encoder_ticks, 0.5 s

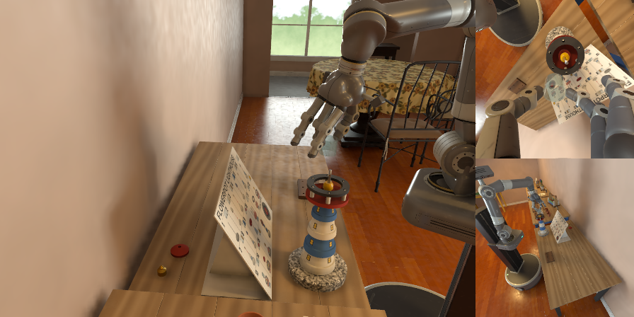R joints -20 0 36 97 -39 96 -42, 349 343 415, 17 -6 -98, 34 94 0, 40, tips 0 -33 175, 30 95 176, 0 30 178, -30 95 177. Torso joints 645. Base. Camera 72 1185 759, 50 -75 -43, -83 -56 1
1816,2046,2452,3156,1604,3142,1568,40,0,-33,175,30,95,176,0,30,178,-30,95,177,645,0,0,2048

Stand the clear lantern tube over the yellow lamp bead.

1774,2087,2488,3207,1615,3047,1652,25,0,-26,174,30,95,176,0,19,175,-30,95,176,646,0,0,2048
